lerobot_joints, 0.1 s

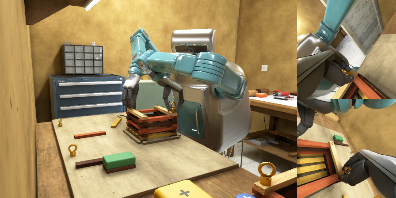R joints 162 14 -128 115 97 -31 62, 503 12 142, 2 2 -100, 80 60 3, 13, tips 14 31 124, 21 59 125, 4 60 125. L joints 125 30 -90 109 141 -110 -111, 372 148 141, 0 1 -100, 95 -31 0, 14, tips 17 -32 124, 21 -61 125, 4 -60 124. Torso joints 134. Base. Camera 878 891 338, -46 -87 -18, -89 46 1
{"right_j1.pos": 161.9, "right_j2.pos": 14.1, "right_j3.pos": -127.7, "right_j4.pos": 115.4, "right_j5.pos": 97.0, "right_j6.pos": -30.9, "right_j7.pos": 62.1, "right_grip.pos": 14, "right_thumb_x.pos": 14.1, "right_thumb_y.pos": 31.5, "right_thumb_z.pos": 124.0, "right_index_x.pos": 20.9, "right_index_y.pos": 59.2, "right_index_z.pos": 125.0, "right_middle_x.pos": 4.2, "right_middle_y.pos": 59.9, "right_middle_z.pos": 125.2, "left_j1.pos": 125.5, "left_j2.pos": 30.1, "left_j3.pos": -90.3, "left_j4.pos": 109.5, "left_j5.pos": 141.5, "left_j6.pos": -109.6, "left_j7.pos": -111.0, "left_grip.pos": 14, "left_thumb_x.pos": 16.8, "left_thumb_y.pos": -32.3, "left_thumb_z.pos": 124.2, "left_index_x.pos": 21.4, "left_index_y.pos": -61.4, "left_index_z.pos": 124.9, "left_middle_x.pos": 4.4, "left_middle_y.pos": -60.3, "left_middle_z.pos": 124.5, "t1.pos": 133.5, "forward.pos": 0.0, "left.pos": 0.0, "turn_left.pos": 0.0}

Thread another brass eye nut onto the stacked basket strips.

{"right_j1.pos": 145.5, "right_j2.pos": 25.6, "right_j3.pos": -112.9, "right_j4.pos": 111.2, "right_j5.pos": 103.3, "right_j6.pos": -39.0, "right_j7.pos": 27.8, "right_grip.pos": 21, "right_thumb_x.pos": 14.1, "right_thumb_y.pos": 27.5, "right_thumb_z.pos": 124.0, "right_index_x.pos": 20.9, "right_index_y.pos": 64.2, "right_index_z.pos": 125.0, "right_middle_x.pos": 4.2, "right_middle_y.pos": 64.9, "right_middle_z.pos": 125.2, "left_j1.pos": 126.9, "left_j2.pos": 35.7, "left_j3.pos": -92.4, "left_j4.pos": 109.4, "left_j5.pos": 144.2, "left_j6.pos": -101.6, "left_j7.pos": -99.0, "left_grip.pos": 22, "left_thumb_x.pos": 16.8, "left_thumb_y.pos": -28.2, "left_thumb_z.pos": 124.2, "left_index_x.pos": 21.4, "left_index_y.pos": -66.4, "left_index_z.pos": 124.9, "left_middle_x.pos": 4.4, "left_middle_y.pos": -65.3, "left_middle_z.pos": 124.5, "t1.pos": 132.9, "forward.pos": 0.0, "left.pos": 0.1, "turn_left.pos": 0.0}
